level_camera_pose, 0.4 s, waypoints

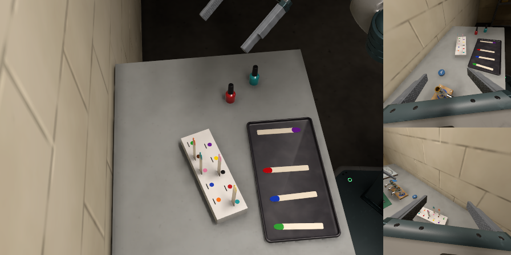R 49 754 740, -66 49 -57, -63 5 78, 128. L 139 933 183, -49 62 62, 81 5 59, 128. Camera 1144, -3 84 54, 100 4 0
R512689435434549443437505578128 L535733296451562562581505559128

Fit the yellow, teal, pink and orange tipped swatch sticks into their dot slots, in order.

R505694421435557450442505582095 L534733296
